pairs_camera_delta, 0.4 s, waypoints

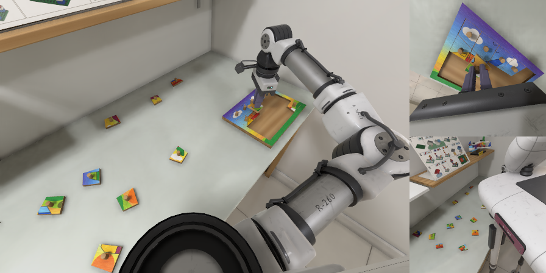R 193 -125 664, 0 63 77, -9 -77 63, 11. Base. Camera 506, 0 -63 -77

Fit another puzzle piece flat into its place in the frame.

position x=+101 y=-6 z=+7 rotation rx=+0.0 ry=+0.1 rz=+0.0 grip=-11 | base forward=+0 left=+0 turn_left=+0.0
